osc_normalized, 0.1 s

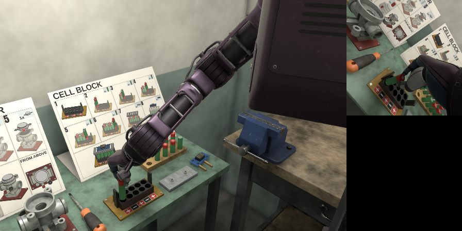R 436 -100 902, 1 -14 -99, 98 -22 4, 6, tips 13 25 105, 13 51 106, 6 37 57, -8 35 51, -18 34 45. Camera 79 393 1415, 35 -81 -47, -92 -40 2

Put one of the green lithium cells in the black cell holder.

[0.005, -0.002, -0.013, 0.000, 0.000, 0.000, 1.00, 0.000, 0.000, 0.000, 0.000, 0.000, 0.000, 0.000, 0.000, 0.000, 0.000, 0.000, 0.000, 0.000, 0.000, 0.000]
